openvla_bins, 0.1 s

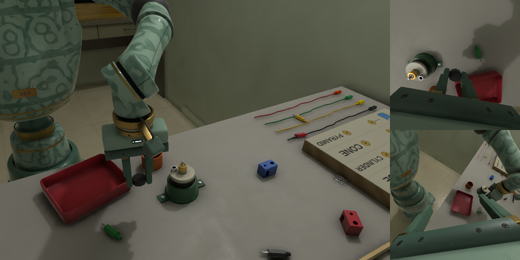R -390 -99 469, 48 29 83, 88 -13 -47, 110. L -111 95 569, -5 83 55, -95 13 -27, 27. Base. Camera 484, 5 -84 -54

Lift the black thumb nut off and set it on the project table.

128 128 128 128 128 128 255 127 141 136 129 127 128 1 128 128 128
